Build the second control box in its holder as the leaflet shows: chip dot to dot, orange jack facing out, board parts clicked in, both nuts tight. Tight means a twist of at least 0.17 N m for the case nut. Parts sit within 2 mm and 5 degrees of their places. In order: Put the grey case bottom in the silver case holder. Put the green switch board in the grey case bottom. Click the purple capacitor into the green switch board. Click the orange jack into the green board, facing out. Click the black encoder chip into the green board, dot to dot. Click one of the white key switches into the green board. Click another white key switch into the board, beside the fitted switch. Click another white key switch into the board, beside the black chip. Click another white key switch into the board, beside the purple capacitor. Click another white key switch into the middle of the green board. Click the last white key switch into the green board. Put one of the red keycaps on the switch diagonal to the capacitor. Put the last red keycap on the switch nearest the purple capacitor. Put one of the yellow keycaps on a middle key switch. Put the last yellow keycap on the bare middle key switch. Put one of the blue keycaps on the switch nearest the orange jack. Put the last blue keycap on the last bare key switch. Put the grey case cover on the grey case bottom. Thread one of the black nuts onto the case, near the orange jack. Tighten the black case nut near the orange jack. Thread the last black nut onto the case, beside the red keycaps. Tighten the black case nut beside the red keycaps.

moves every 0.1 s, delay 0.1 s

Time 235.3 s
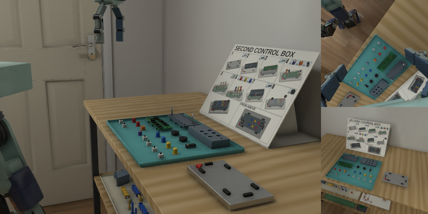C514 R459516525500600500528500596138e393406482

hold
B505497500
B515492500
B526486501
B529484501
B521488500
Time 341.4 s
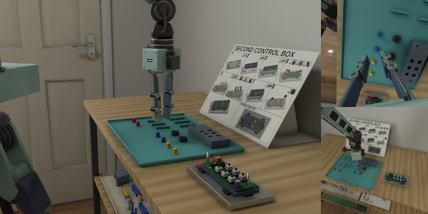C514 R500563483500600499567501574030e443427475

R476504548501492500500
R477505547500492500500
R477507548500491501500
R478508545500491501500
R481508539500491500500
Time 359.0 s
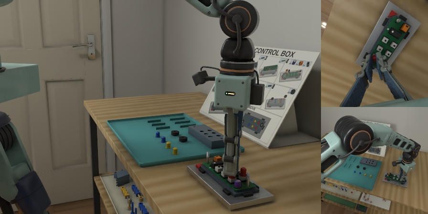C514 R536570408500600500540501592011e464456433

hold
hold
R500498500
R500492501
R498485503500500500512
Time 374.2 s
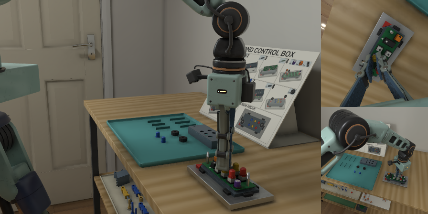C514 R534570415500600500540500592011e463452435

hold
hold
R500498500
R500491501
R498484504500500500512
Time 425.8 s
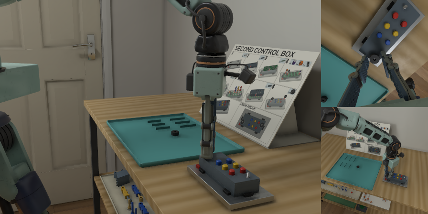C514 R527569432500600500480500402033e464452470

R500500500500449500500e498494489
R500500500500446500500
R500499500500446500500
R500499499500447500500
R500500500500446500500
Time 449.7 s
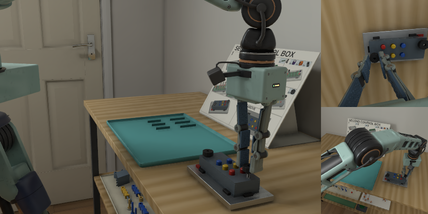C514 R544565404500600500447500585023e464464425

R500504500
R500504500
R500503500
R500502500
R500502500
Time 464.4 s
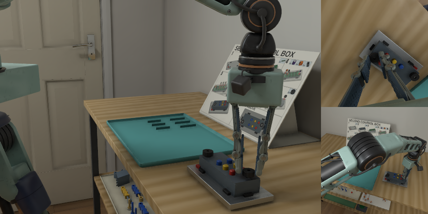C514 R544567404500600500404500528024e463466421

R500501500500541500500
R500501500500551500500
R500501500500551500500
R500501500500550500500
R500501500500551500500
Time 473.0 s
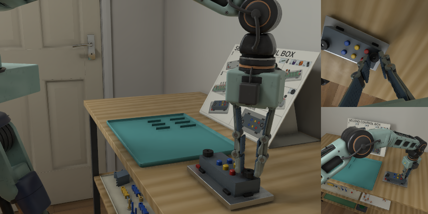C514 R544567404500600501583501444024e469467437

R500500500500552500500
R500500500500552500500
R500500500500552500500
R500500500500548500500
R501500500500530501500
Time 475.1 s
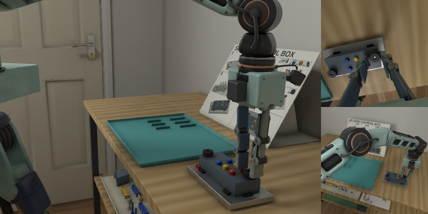C514 R544567404500600500550500413033e469467439

R500499500500450500500
R500500500500448500500
R500500500500449500500
R500500500500449500500
R500500500500450500500
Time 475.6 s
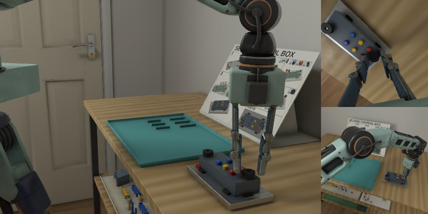C514 R544567404500600500600500492033e468466435

R500500500500449500500
R500500500500449500500
R500500500501449500500
R500500500500450500500
R500500500500450500500
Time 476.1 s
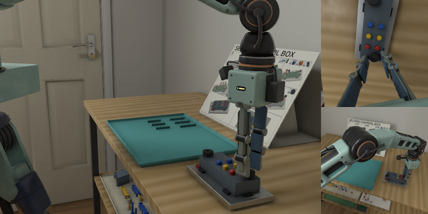C514 R544567404500600500563500578033e466465430

R500500500500450500500
R499501500500449500500
R500500500500450500500
R500500500500449500500
R500501500500448500500
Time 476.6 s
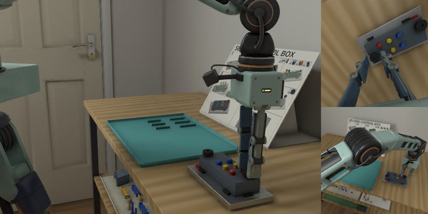C514 R544567404500600500474500596033e465465426

R500501500500449500500
R500500500500450500500
R500500500500460500500
R500500500500480500500
hold
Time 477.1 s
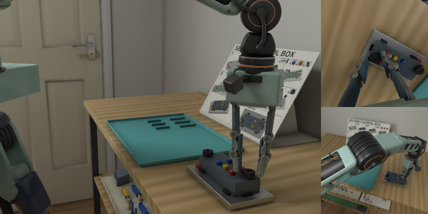C514 R544567404500600500408500539033e463466421

hold
R500501500500501500488
hold
hold
hold
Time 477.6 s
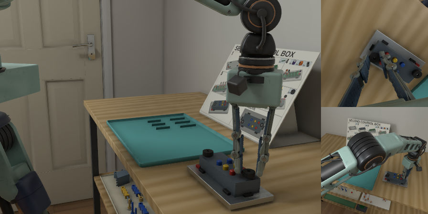C514 R544567404500600500406500535024e463466421

R500500500500503500495
R500500500500521500500
R500500500500541500500
R500500500500550500500
R500500500500551500500
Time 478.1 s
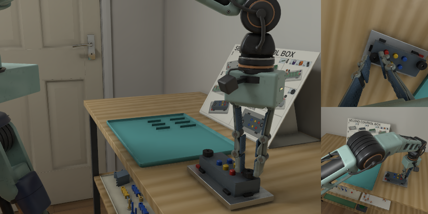C514 R544567404500600500422500562024e464465423

R500500500500550501500
R500500500500551501500
R500500500500551500500
R500500500500551500500
R500500500500551500500
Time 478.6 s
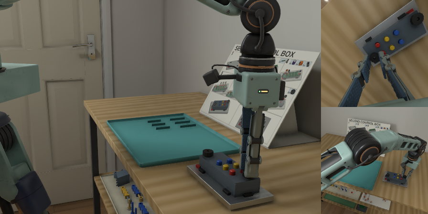C514 R544567404500600500506500600024e465465427

R500500500500551500500
R500500500500552500500
R500500500500551500500
R500500500500550500500
R500500500500550500500
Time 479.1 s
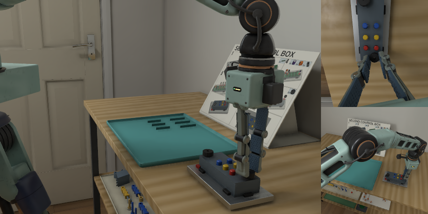C514 R544567404500600500586500551024e467465432

R500500500500551500500
R501500500500551500500
R501500500500550501500
R500500500500550501500
R500500500499551500500
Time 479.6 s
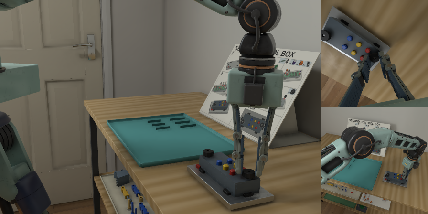C514 R544567404500600501592500460024e469467436

R500500500499551500500
R500500500500551500500
R500500500500551500500
R500500500500550500500
R500500500500547500500
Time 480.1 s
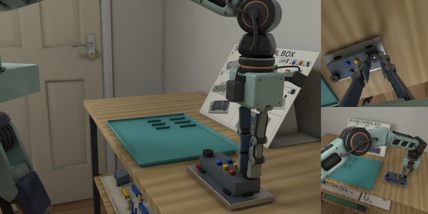C514 R544568404500600500520500402024e470467440

R500500500500529500500
R500500500500511500500
hold
hold
R500500500500500500510
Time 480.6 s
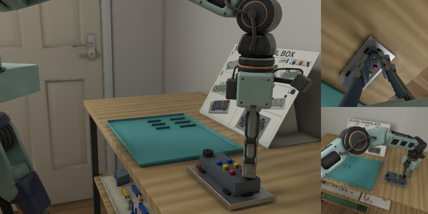C514 R544568404500600500475500403024e470468442

R500500500500500500509
hold
hold
hold
R500499500
R500498500500496500500
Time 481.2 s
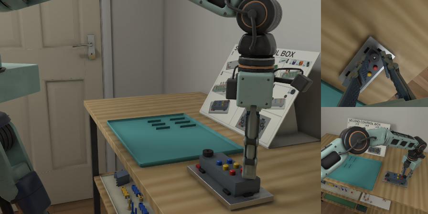C514 R544568404500600500475500403033e470468442

R500498500500478500500
R500500500500460500500
R500500499500452500500
R500500500500449500500
R500499500500449500500
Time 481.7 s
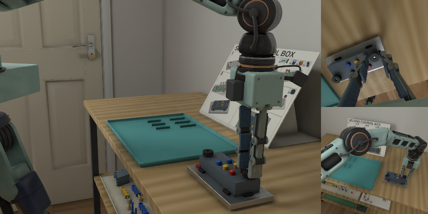C514 R544567404500600500533500406033e470467440

R500500500500448500500
R500500500500450500500
R500500500500449500500
R500500500500449500500
R500500500500448500500
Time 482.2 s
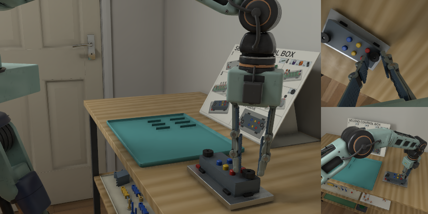C514 R544567404500600500597500475033e468466436

R500500500500450500500
R500500500500449500500
R500500500500449500500
R500500500500450500500
R500500500500449500500
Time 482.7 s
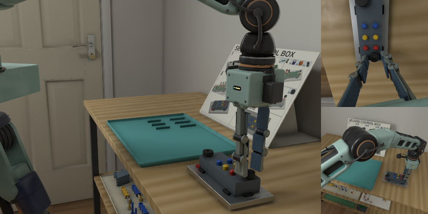C514 R544567404500600500576500565033e467465432

R500500500500450500500
R500500500500450500500
R499500500500450500500
R499500500500449500500
R500500499500449500500
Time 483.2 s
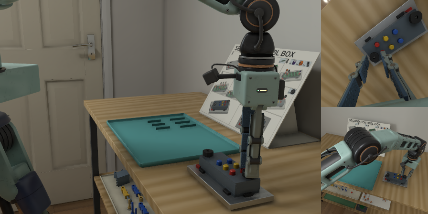C514 R544567404500600500490500600033e465464427

R500501500500448501500
R500501500500450501500
R501501500500449500500
R500500499500453499500
R500500500500472500500
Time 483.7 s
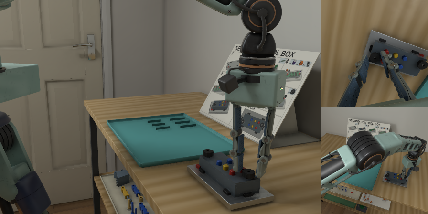C514 R544567404500600500413500549033e464466422

R500500501500490500500
hold
hold
R500500499500500500488
hold
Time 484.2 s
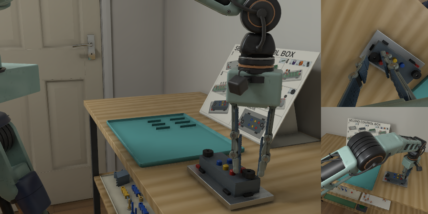C514 R544567404500600500406500533033e463466421

hold
hold
R500500500500504500495
R500500500500521500500
R500500500500540500500
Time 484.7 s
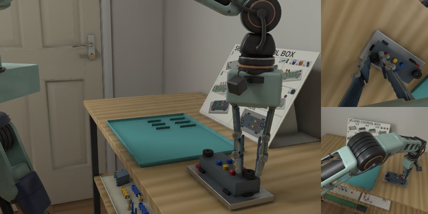C514 R544567404500600500408500539024e463466421

R500500500500549500500
R500500500500550500500
R501500500500549500500
R501500500500549500500
R501500500500549500500
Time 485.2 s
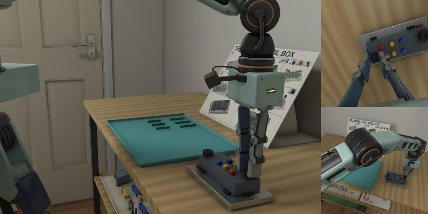C514 R544567404500600500474500597024e465465425

R501500500500548500500
R501500500500549500500
R500500500500547500500
R500500500500529500500
hold
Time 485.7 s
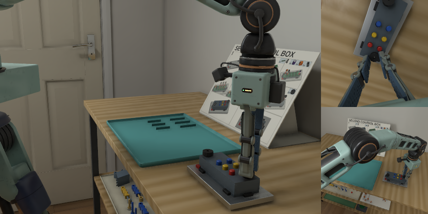C514 R544567404500600500556500583025e466465429

hold
hold
R500500501500500500510
R500500501500500500509
hold
hold
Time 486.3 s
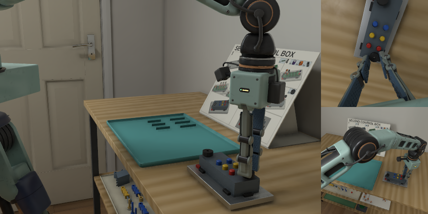C514 R544567404500600500559500580031e467465430

R501501499
R502503498
R502504498
hold
R500501500
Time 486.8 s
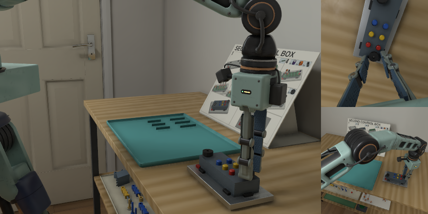C514 R545568404500600500559500580033e467467430

hold
R500500500500500500467
hold
hold
hold
hold
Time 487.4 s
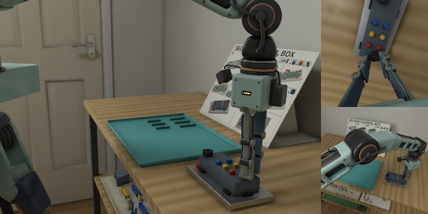C514 R545569404500600500559500580024e467467430

hold
R500500500500512500500
R499501499500533500500
R499501500500548500500
R499501500500554500500
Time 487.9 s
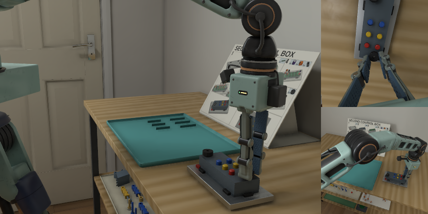C514 R545569404500600500575500566024e467467430

R500501500500543500500
R500501501500522500500
hold
hold
R501500501500500500510
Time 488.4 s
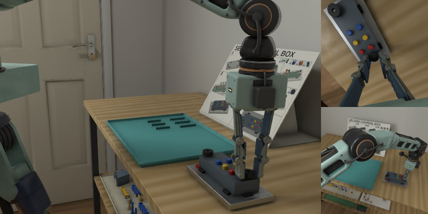C514 R544569403500600500599500513024e468467433

R501500501500500500509
hold
hold
R500499499
R499493499
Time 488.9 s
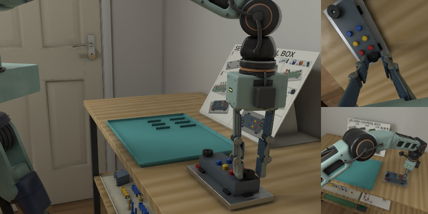C514 R544569404500600500599500513033e468467433

R498484500500500500527
R493475502
R488468505
R483464506
R481464507
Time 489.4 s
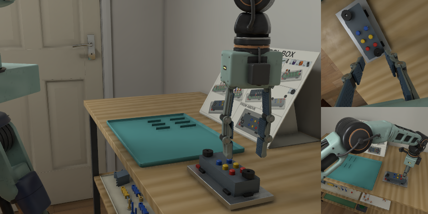C514 R541557405500600500599500513060e465457435

R482469506
R485476506
R490489504
R494499502
hold
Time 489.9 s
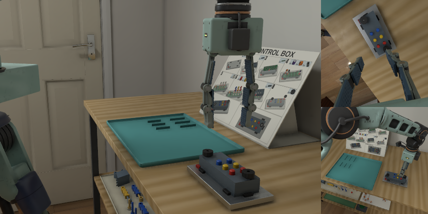C514 R533545407500600500599500513060e457442438

R500501500
hold
hold
hold
hold
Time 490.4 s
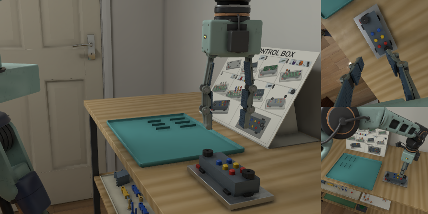C514 R533545407500600500599500513060e457442438

hold
hold
hold
hold
hold
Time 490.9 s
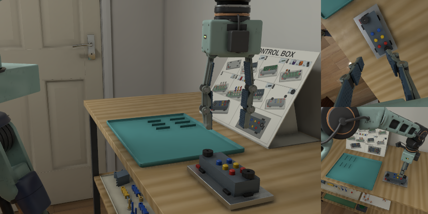C514 R533545407500600500599500513060e457442438

done
